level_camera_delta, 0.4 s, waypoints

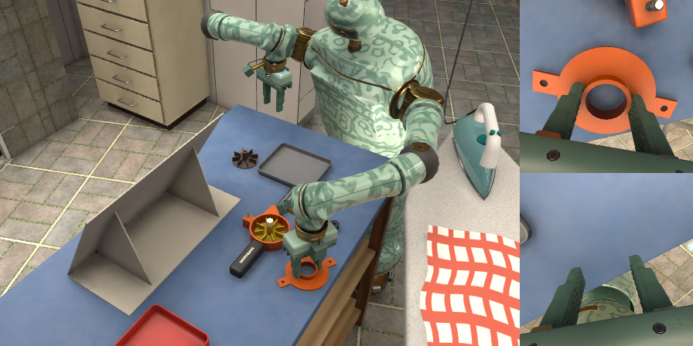R 40 809 1258, -1 100 -1, -63 0 78, 48. L 107 883 688, 0 100 -1, 89 0 46, 47. Base. Camera 1722, 0 66 76, 100 0 0

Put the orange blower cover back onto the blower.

R500500500 L477436531500548500490 B500500500
